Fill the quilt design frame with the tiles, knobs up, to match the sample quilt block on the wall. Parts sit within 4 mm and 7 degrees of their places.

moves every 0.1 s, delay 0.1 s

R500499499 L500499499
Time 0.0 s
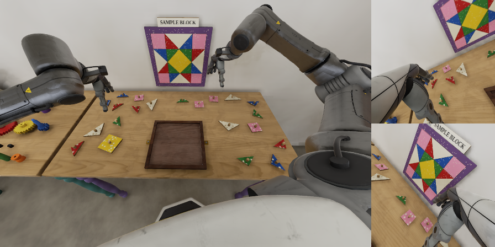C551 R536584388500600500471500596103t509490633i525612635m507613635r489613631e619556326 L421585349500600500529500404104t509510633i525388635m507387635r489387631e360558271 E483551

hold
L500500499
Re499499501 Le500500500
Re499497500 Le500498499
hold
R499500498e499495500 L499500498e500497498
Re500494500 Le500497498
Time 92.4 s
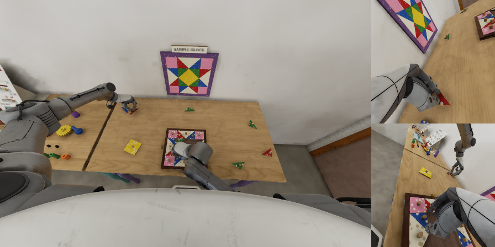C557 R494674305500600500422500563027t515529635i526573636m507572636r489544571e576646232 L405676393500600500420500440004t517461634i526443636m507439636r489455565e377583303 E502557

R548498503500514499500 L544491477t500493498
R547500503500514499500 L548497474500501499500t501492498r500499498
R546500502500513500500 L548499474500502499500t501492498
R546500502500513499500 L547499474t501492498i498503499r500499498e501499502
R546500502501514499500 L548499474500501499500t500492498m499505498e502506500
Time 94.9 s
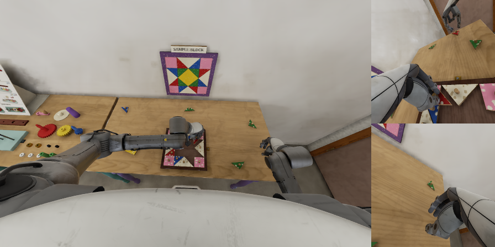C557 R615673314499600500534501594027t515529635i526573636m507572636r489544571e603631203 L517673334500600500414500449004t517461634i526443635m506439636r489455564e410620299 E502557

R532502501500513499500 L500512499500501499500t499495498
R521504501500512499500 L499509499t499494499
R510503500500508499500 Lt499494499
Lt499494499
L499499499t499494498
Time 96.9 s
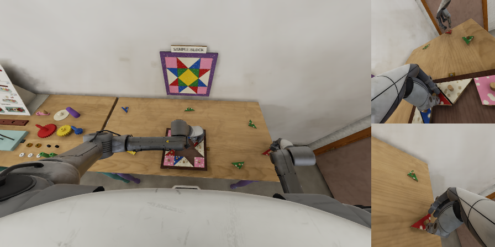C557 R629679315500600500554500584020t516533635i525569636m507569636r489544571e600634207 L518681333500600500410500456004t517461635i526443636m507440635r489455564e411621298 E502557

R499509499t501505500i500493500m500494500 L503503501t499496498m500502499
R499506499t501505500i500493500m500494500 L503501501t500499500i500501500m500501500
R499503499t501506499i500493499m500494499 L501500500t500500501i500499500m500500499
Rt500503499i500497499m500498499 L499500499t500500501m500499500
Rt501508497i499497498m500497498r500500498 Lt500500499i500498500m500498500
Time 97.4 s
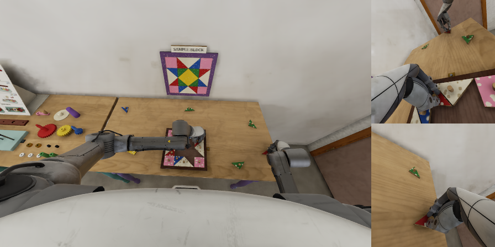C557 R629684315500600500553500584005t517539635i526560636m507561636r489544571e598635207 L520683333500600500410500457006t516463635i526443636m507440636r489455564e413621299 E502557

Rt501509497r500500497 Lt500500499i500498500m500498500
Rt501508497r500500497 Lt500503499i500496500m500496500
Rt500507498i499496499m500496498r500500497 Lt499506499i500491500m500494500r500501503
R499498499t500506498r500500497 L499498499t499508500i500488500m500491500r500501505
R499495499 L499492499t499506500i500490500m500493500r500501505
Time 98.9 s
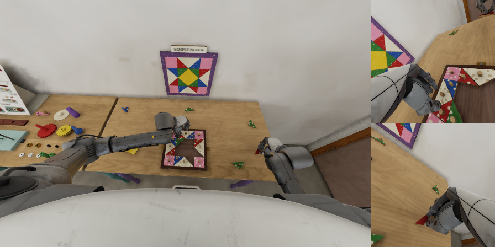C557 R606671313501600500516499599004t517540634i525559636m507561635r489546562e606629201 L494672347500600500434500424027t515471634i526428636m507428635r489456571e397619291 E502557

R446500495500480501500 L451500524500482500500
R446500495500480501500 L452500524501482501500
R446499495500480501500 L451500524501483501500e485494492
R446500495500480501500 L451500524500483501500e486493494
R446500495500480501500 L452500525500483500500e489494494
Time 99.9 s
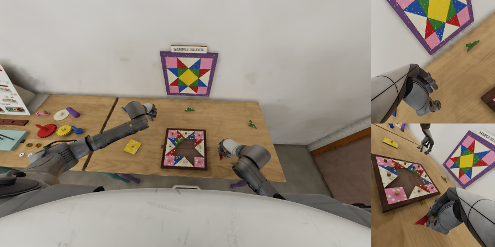C557 R550672309501600501447500585004t517540634i525559636m507561635r489546562e606632213 L442672374500600500492500400027t515471634i526428636m507428635r489456571e382614281 E502557

R446500495500480501500 L452499524500482501500e500496504
R447500495499480501500 L453499524501483501500e501497506
R447499495499480501500 L453499524501483501500e502497508
R452501496500480501500 L452499524501482500500e504497511
R459503496500480501500 L453499525500482500500e507496514
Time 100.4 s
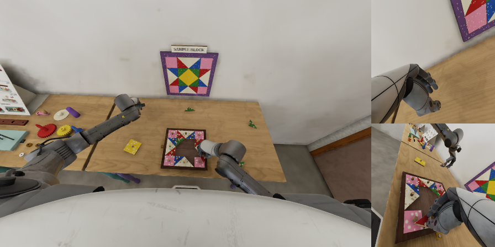C557 R523672306501600500420501561004t517540634i525559636m507561635r489546562e600638229 L416673387500600500524500403027t515471634i526428636m507428635r489456571e381611284 E502557

R471506497500481501500 L453499525500483501500e509495517
R481509498499484501500 L454499524501483501500e511495519
R491512499499489501500 L458499521501482501500e513495520
R496514499 L464499518501483501500
R499512499500498501500t500507498m500497499 L475501513500485502500
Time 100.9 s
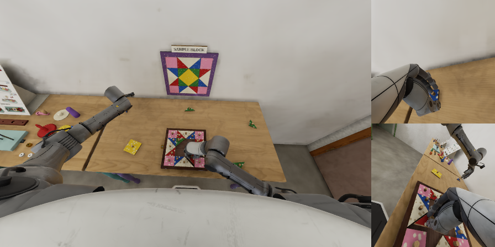C557 R509676305501600500406501534004t517540634i525559636m507561635r489546562e599638243 L392673399501600500554499416027t515471634i526428636m507428635r489456571e385609291 E502557

R500507499t500507498 L485503508500488502500
R501503499t500507498 L494501504501493501500
Rt500507498
Rt500507498
Rt500507498
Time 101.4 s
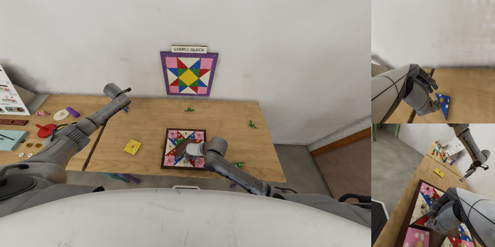C557 R508680305500600500405500533004t517540634i525560636m507561636r489546562e598638243 L383675404501600500568500427027t515471634i526428636m507428635r489456571e390608297 E502557

Rt500507498
Rt500507498
R502500499t500507498 L502498500
R503500499t500507498 L503498500
Rt500507498
Rt500507498
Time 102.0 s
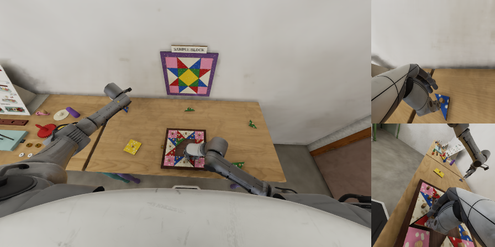C557 R508680305500600500405500533004t517540634i525560636m507561636r489546562e599638243 L384675404500600500568500427027t515471634i526428636m507428635r489456571e391608297 E502557

Rt500507498
Rt500507498
R501500499500501500500t500507498 L501501499
R502502498t500507498 L500507498
R502504497501502500500t500507498 L500513498t500497500i500504500m500503500
R502505498t500507498 L500516498t501495500i500506500m500505500
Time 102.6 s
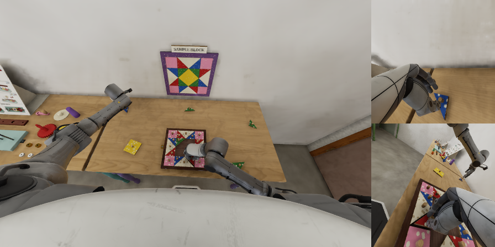C557 R509681305500600500406500534004t517540634i525560636m507561636r489546562e599638242 L383677404500600500568500427027t515471634i526428636m507428635r489456571e391609297 E502557

R501505498t500507498 L501515499i499506500m500505500
R502504496t500507498 L500512499t501496500i499506500m500505500
R503503495t500504499i500498499m500498499 L501509499t501496500i500506500m500505500
R502501496t500501500i500499500m500499500 L501505498t501496500i500506500m500505500
R501501498t500499500i500501500m500501500 Lt501496500i500507499m500505499
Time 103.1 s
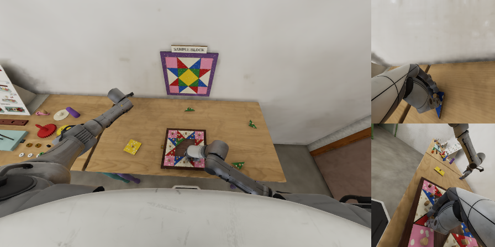C557 R510683303500600501406500535004t517540634i526560636m507562636r489546562e599638239 L384684404500600500568500427011t516464634i526438636m507436636r489456571e395611298 E502557

L500499499t501496500i500507499m500505499
R501500499t500499500i500501500m500501500 Lt500501500i500504500m500505500
Rt500499500i500502500m500502500 Lt500497499i499501500m500501500
Rt499496500i500505500m500505500 L501499499t501492497i499502498m500501498r500500497
Rt499493500i500512500m500508500r500499504 Lt501493498i499501499m500500499
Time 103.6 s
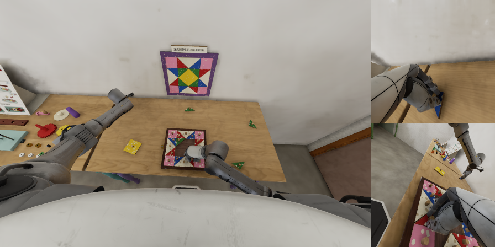C557 R510683303500600501406500535009t516538635i526562636m507564636r489546562e599638239 L383685404500600500568500427006t516463634i526443636m507440636r489456571e396611298 E502557

Rt499491500m500508500r500499506 Lr500500497
Rr500498507 Lt500496499r500500497
Rt500497500i500502500m500502500r500499505 Lt500496499m500502499r500500497
hold
Ri500499500 Lt500495499i500503499m500503499r500499498
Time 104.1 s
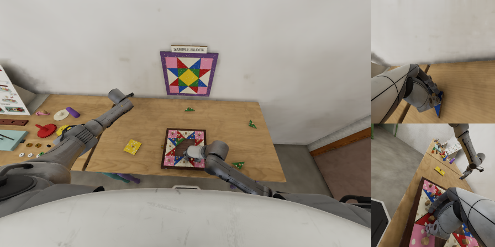C557 R510683303500600501406500535027t515529634i526573636m507573636r489544570e599638239 L383685404500600500568500427005t517461634i525442636m507439635r489456566e396611298 E502557

Rr500500501 Lt500495499
Lt500495499r500499498
L500498498t500495499i499503499
hold
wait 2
R501493499 L501495499500501500500
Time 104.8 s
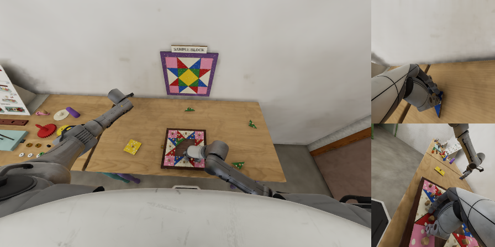C557 R510683303500600501406500535027t515529634i526572636m507573636r489544571e599638239 L383685404500600500568500427004t517461634i526442636m507439635r489455563e395611298 E502557

R502485500500501500500 L502489498500502500500
R506478503500504500500 L503480497500504500500
R513476506500506500500 L507474495500508500500
R522479511500507500500 L515474489500513500500e476492487
R529486516500508500500 L524478482499517500500t500495498
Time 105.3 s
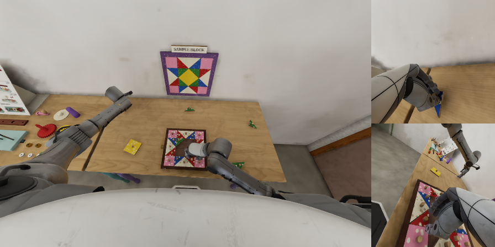C557 R512675305500600501408500539027t515529634i526572636m507573636r489544571e601638240 L385678403500600500563500422004t517461634i526442636m507439635r489455563e390610295 E502557

R532493518500508500500 L529486479499520500500t500493498i499504499m500504498
R534498518500508500500 L530493479499520500500t500493498
R534500518500508500500 L530498479500520499500t500493498r500499499
R533500518500508500500 L530499479500520499500t500493498
R532500518500508500500 L531500478499520499500
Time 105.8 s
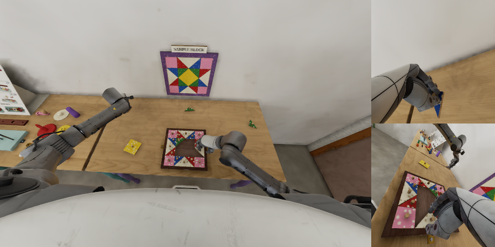C557 R528672314500600500415500552027t515529634i526572636m507573636r489544571e609633239 L398671394499600500534501406004t517461634i526443636m507439635r489455563e379608285 E502557

R533500518500508500500 L530500478499520499500
R533500518501508500500 L530500479500520499500e489492493
R533499518501508499500 L530500479500519499500
R533499518500508499500 L531499479499519499500
R533500519500508500500e508495501 L530500478499520499500
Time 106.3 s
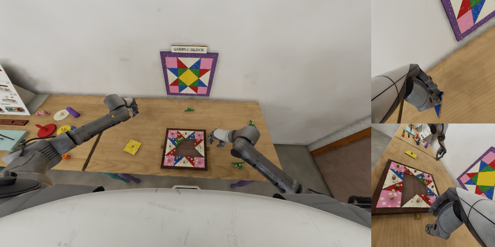C557 R545672324500600500423500564027t515529634i526572636m507573636r489544571e617628239 L414671383499600501499501400004t517461634i526443636m507439635r489454562e373605280 E502557

R533500519501508500500 L530500479499520499500
R533500518500508500500 L530500479500520499500
R532499517500508500500 L530499479500520499500
R532500518500508500500 L530499478499520500500
R533500518501508499500 L530499479499520500500
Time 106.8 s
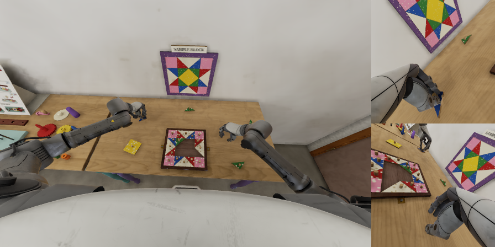C557 R563672334500600500433500575027t515529634i526572636m507573636r489544571e621624240 L429671372499600501464500407004t517461634i526443636m507439635r489454562e369601279 E502557

R533499518501508499500 L530500479499519499500
R532499518500508500500 L529500479499519499500
R532500518500508500500 L530499479500520499500
R532500518501508499500 L530499479500520499500
R533499518501508499500 L530500479499520499500
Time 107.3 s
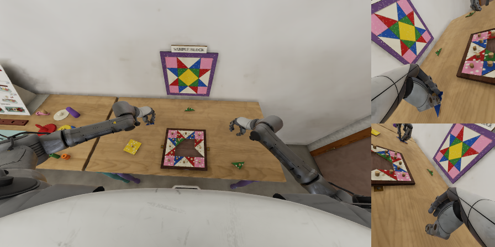C557 R580672345500600500445500583027t515529634i526572636m507573636r489544571e625621243 L445671362499600500434500425004t517461634i526443636m507439635r489454562e369597282 E502557

R532499518500508500500 L529499479499520500500
R532499518500508500500 L530499479499520500500
R532499518501508500500 L530499479499519499500
R533499518501508499500 L530499479499519499500e510490522
R532500517500508499500 L529499479500520499500e512489524
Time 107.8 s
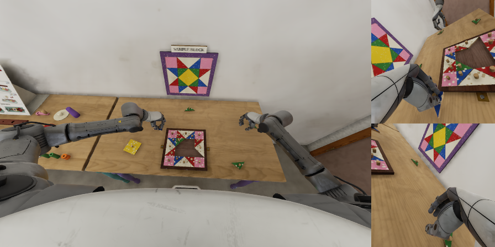C557 R597672355500600500458500591027t515529634i526572636m507573636r489544571e627618247 L460671351499600500412499453004t517461634i526443636m507439635r489454562e371593290 E502557

R532499518500508500500 L530499479500520500500
R532499518501508500500 L529500479499519500500
R531499517501508499500 L530500479499519500500
R524502513500508499500 L529499479499520500500
R516504509500508499500 L529499478499520499500
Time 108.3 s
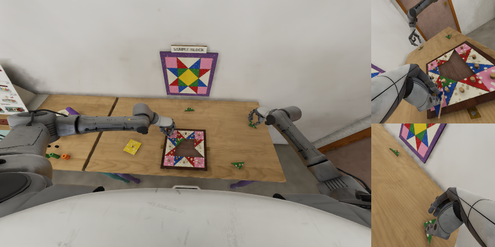C557 R614673365500600500471500596027t515529634i526572636m507573636r489544571e628616254 L475672340499600500401499487004t517461634i526443636m507439635r489454562e378589301 E502557

R508503504501505499500 L529499478500520499500
L529499478500519500500
L529499479499519500500
R499499498500500500500 L529499479499519500500
R499499499 L529499479500520500500
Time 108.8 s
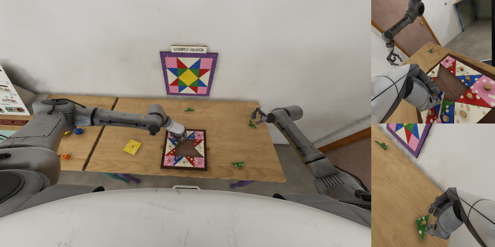C557 R619674367500600500478500598027t515529634i526572636m507573636r489544571e626617255 L491672330500600500403500523004t517461634i526443636m507439635r489454562e390588313 E502557

L529499479500520500500
L528499479499519500500
L528499479499519500500
L528500479500519500500
L527502480500519500500
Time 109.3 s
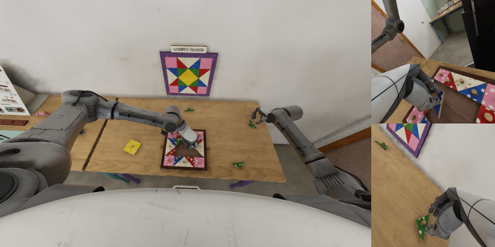C557 R618674367500600500478500598027t515529634i526572636m507573636r489544571e626616255 L506672319500600500417500556004t517461634i526443636m507439635r489454562e407588323 E502557

L522505484500518500500
L515507489500516500500
L507504494500510500500
L501501497
hold
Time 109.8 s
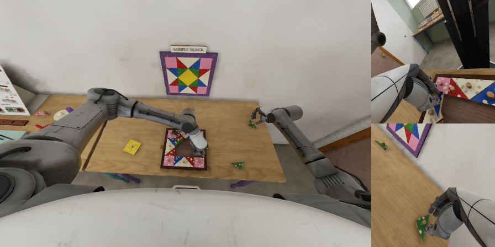C557 R618675367500600500478500598027t515529634i526572636m507573636r489544571e626616255 L516674312500600500436500577004t517461634i526443636m507439635r489454562e423589327 E502557

hold
hold
hold
L498500499
R498498499
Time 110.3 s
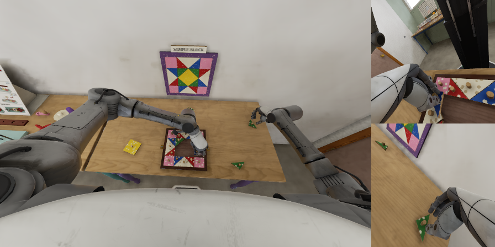C557 R618675367500600500478500598027t515529634i526572636m507573636r489544571e626617255 L516674312499600500437500577004t517461634i526443636m507439635r489454562e423590327 E502557

L498500499
hold
hold
L499499499
L499503499
L499509499500501500500
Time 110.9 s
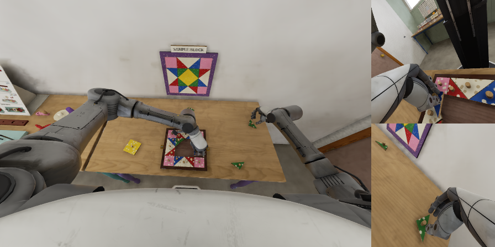C557 R618674367500600500478500598027t515529634i526572636m507573636r489544571e626617255 L516675312499600500437500577004t517461634i526443636m507439635r489454562e423590326 E502557

L500512498500502500500e507505499
L500510499e506504499
L500505499e503503499
L499502499e501501499
Re497503502
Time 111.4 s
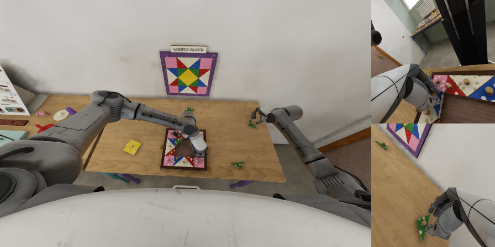C557 R618674367500600500478500598027t515529634i526572636m507573636r489544571e626616255 L516680312499600500438500578004t517461634i526443636m507439635r489454562e425592326 E502557

hold
hold
hold
hold
R498506499 L499501500
R498513500t500503500i500497500m500497500 L499503500500501500500
